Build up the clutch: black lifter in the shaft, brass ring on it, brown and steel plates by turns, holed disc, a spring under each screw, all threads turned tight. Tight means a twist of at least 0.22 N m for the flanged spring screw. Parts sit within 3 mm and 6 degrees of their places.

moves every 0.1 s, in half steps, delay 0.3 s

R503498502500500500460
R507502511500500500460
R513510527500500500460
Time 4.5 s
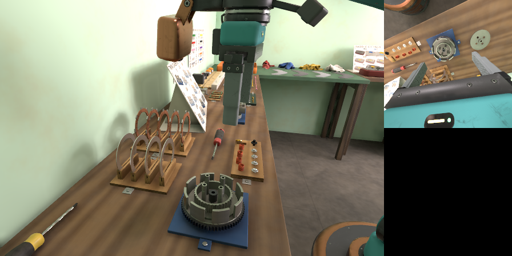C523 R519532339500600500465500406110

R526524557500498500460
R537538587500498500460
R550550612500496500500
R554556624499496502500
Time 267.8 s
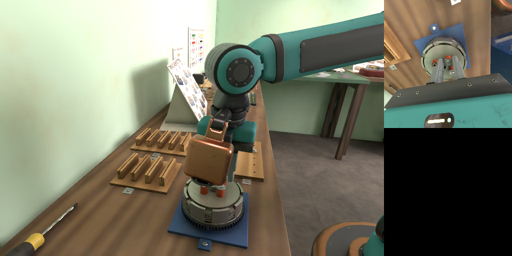C523 R518575354500600500598500478022

R503498502498364499500
R502498501500364500500
R502496501500364500500
R502496501500370500500
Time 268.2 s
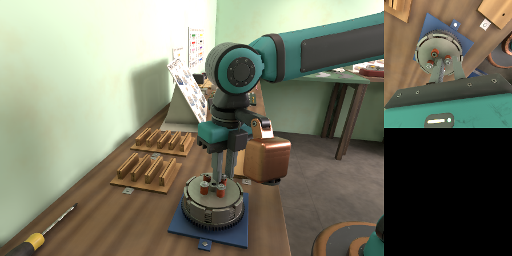C523 R518575354500600500582500558022

R502496501501408498500
hold
R503498499
hold
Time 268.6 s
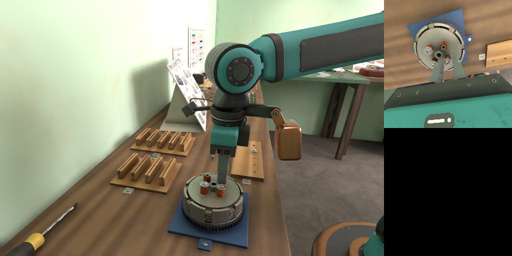C523 R518575354500600499515501599022

hold
R503496502499546502478
R503498502499592502500
R503498502500628500500
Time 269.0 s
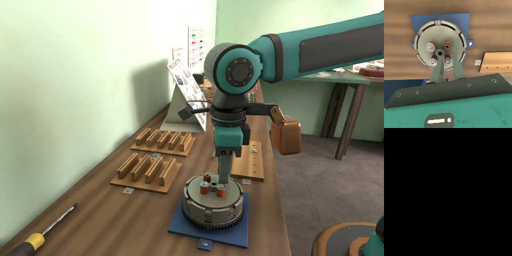C523 R518575354501600500503500600022

R502498501500636500500
R502498501500636500500
R502496501499636502500
R503496502499636502500
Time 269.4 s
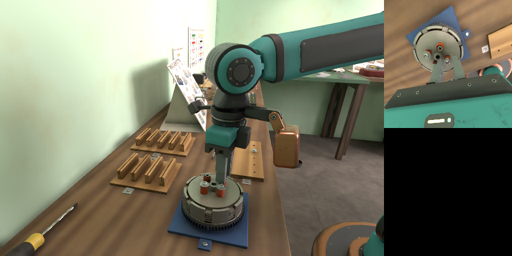C523 R518575354500600500554500584022

R503496502500638500500
R503496502500638500500
R503496502502638501500
R503496502502636501500
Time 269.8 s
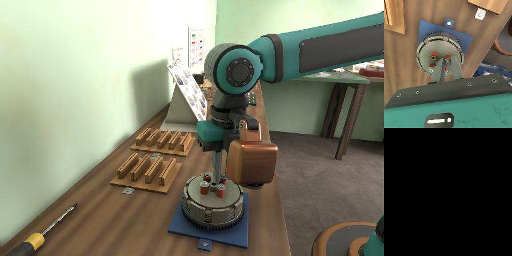C523 R518575354500600500599500517017

R503496502502636501500
R502496501502636501500
R502496501502636501500
R502496501502636501500
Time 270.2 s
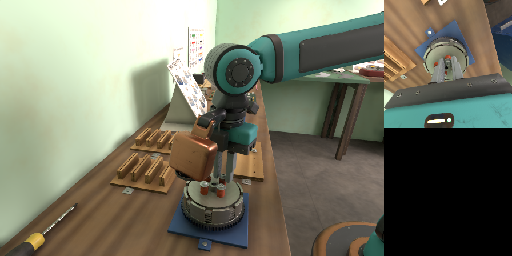C523 R518575354501600500579499438017

R502496501502636501500
R502496504502638501500
R502496504502638501500
R502496504502638501500
